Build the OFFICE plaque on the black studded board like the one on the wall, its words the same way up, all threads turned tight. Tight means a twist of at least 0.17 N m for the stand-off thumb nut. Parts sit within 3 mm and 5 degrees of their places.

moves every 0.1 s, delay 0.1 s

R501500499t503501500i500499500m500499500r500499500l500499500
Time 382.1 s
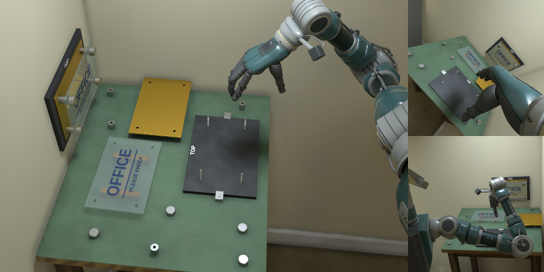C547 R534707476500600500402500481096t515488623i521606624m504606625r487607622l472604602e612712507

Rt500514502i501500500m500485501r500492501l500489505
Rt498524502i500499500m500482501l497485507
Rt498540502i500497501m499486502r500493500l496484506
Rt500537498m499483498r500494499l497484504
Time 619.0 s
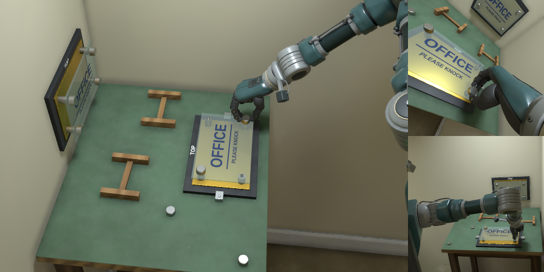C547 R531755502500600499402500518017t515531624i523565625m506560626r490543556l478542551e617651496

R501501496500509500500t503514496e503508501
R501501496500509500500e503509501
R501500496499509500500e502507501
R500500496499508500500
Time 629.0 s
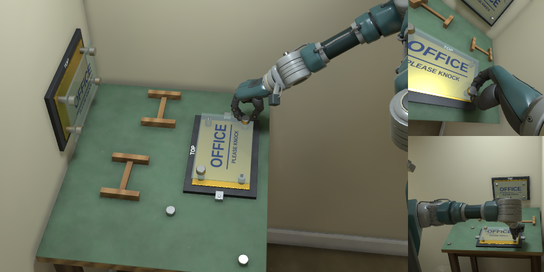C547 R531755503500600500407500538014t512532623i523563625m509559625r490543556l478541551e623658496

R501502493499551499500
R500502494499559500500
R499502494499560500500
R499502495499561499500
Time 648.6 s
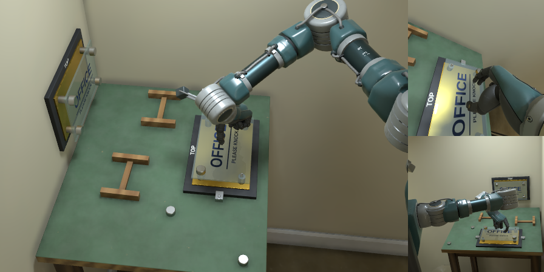C547 R515748479501600501543499590052t515513624i524580626m506581625r490540566l479539559e572671495

R464500446500449500500
R464499446500449501500
R463499446499449501500
R463499446499451501500
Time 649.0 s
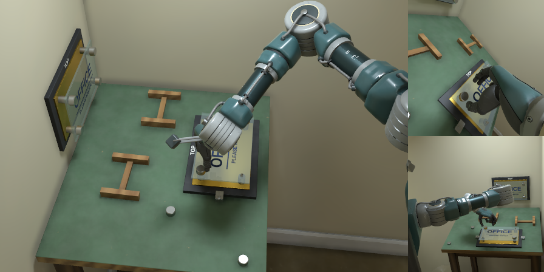C547 R500749458501600501473499596052t515513624i524580626m506581625r490540566l479539559e561671490

R463499447499455501500
R465501448500462501500
R470506456500471500500
R481513471499482500500
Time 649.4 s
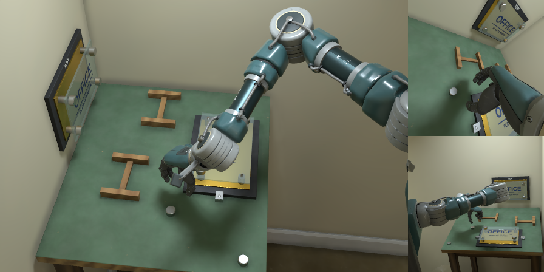C547 R485749437500600501423500564053t515513624i524580626m506581625r490540566l479539559e552671484

R491516487499491501500
R498510496
hold
R501499500
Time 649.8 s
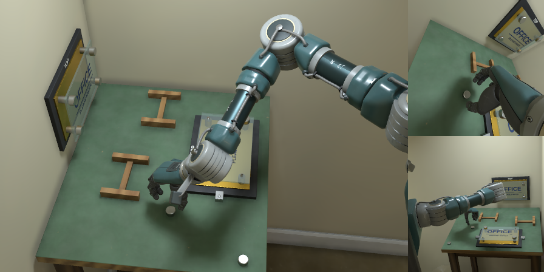C547 R480754431500600500416500554053t515513624i524580626m506581625r490540566l479539559e547673481

hold
hold
hold
R501499501
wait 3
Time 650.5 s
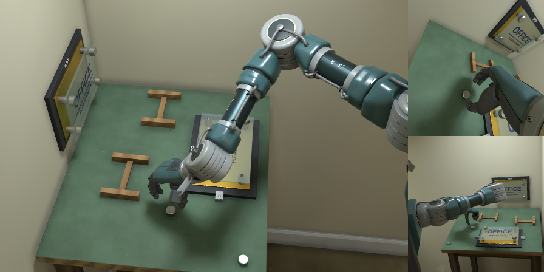C547 R480754432500600500416500555053t515513624i524580626m506581625r490540566l479539559e547673481

R502506499t500505500i500496500m500496500
R502513499i500495500m500495500
R502518499i500495500m500495500
R502518499t500504500i500494500m500495500
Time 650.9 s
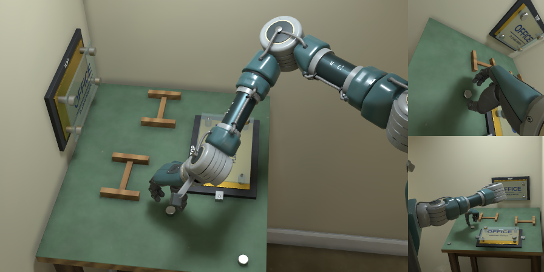C547 R481757432500600500416500555045t515517624i524577626m506577625r490540566l479539559e546674480

R502516499t500504500i500494500m500495500
R502514499i500494500m500495500
R501509499t500504500i500494500m500495500
R501505499t499504500i500494500m500495500
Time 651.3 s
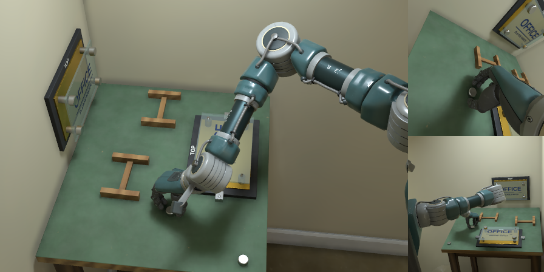C547 R481764431500600500416500555034t516521624i524570626m506571625r490540566l479539559e545677479

R501502499t499504500i500494500m500495500
Rt500504500i500494500m500495500
Rt500504500i500494500m500495500
Rt500505500i500493499m500495500
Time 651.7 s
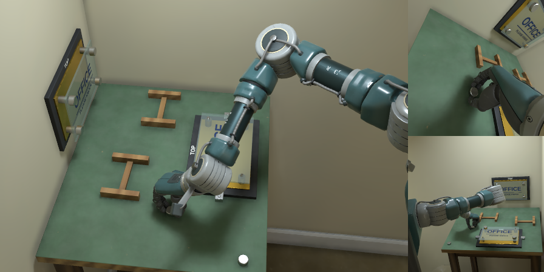C547 R481765431500600500416500555023t515526624i524563626m506565625r490540566l479539559e545678479

Rt500501500i500498499m500495500
Rt501500500m500495500
Rt501506499i499496499m500499499
R501499500t501512497i499494498m500498498r500501498l500501498
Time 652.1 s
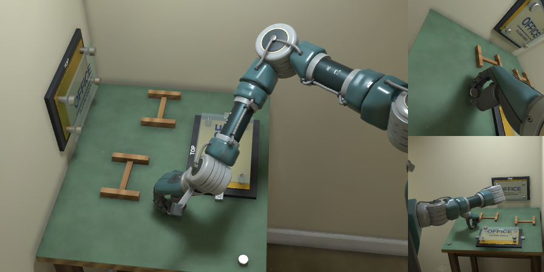C547 R481765431500600500416500555020t515525625i524560625m506560626r490540566l479539559e545678479

R502491502500499500500t500513497i499494499r500500497l501500497
R502476505500497500500m500496498r500500497l501501497
R505460514500491500500i499493498r500500497l501501497
R509450524500483500500m499495498r500500497
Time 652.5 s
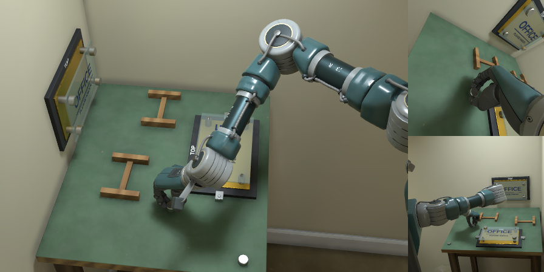C547 R481759433500600500415500552018t514528624i524560626m507562625r490540563l479539556e547676480

R513452537500475500500t502512497m499494498r500500497l500500498
R516463547500470500500t502513497i498492498r500500497l500500498
R517477551500469500500t503514497m500494498l500500498
R515489547500470500500r500501497l500501498
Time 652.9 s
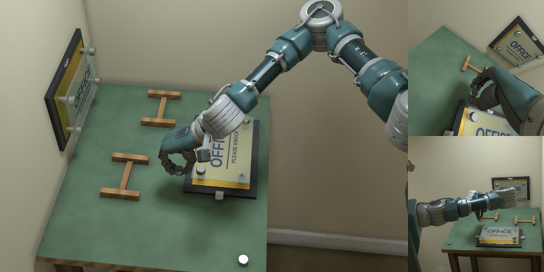C547 R487742449501600500402501519018t514528624i524559626m506561625r490540559l479540553e569670494

R513496543500472500500l500501498
R513499541501473500500e536502506
R513498540501474501500t501514496r499501499l500501499e530503504
R513498539501475501500e521504502
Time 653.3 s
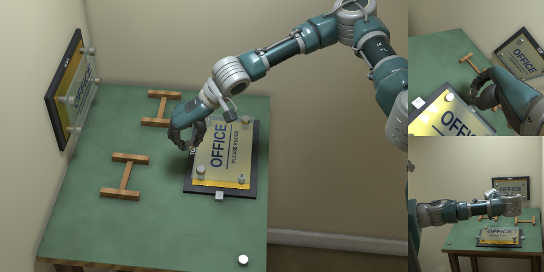C547 R492741467501600500402501480018t515528625i524560626m506561625r490541557l478541551e589670499

R514499539500475500500
R515500542500474499500r500502499
R516500545500472500500
R517500549500473500500
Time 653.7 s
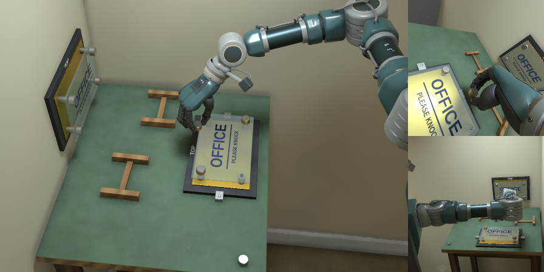C547 R497741484501600501415501448018t515528624i524560626m506561625r490543556l478542551e596672500

R517502551500474500500
R514507542500479501500
R509515526500486501500
R505515511501493500500
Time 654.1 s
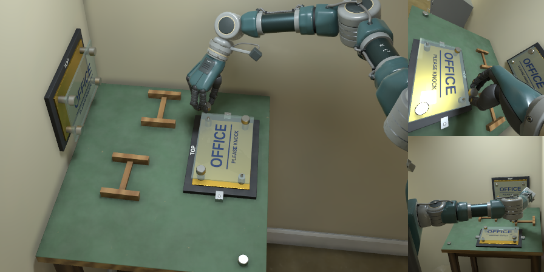C547 R503743503500600500436500424018t514528624i524560626m506561625r490543556l478542551e592672499

R503508503
hold
hold
hold
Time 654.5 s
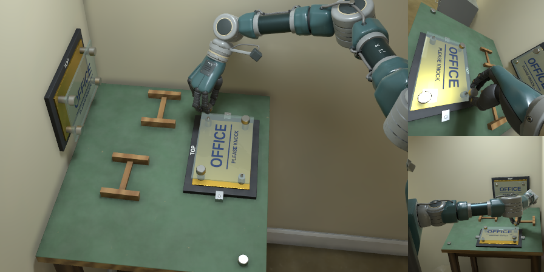C547 R504747505501600500439501421018t514528624i524560626m506561625r490543556l478542551e589672499

hold
R501498497
hold
hold
hold
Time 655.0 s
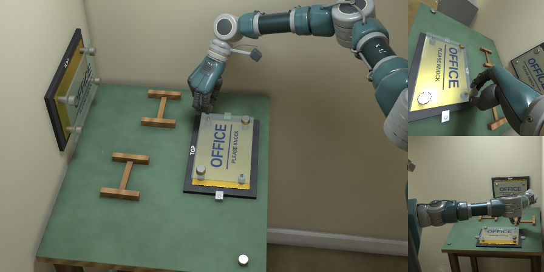C547 R504746505501600501439501421018t514528624i524560626m506561625r490543556l478542551e589672499

R502507497497500497500
R502514497495500494500
R501514498
R501509499499500498500
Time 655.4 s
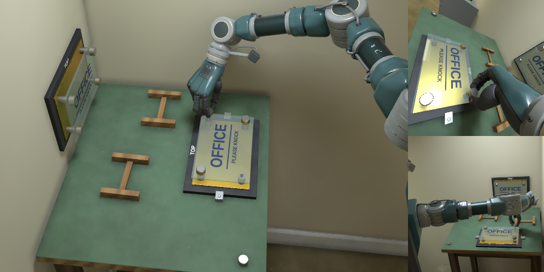C547 R505750504506600496439500421018t514528624i524560626m506561625r490543556l478542551e585671498

R502506498
R502504498
R502503499
R501502499500504500500
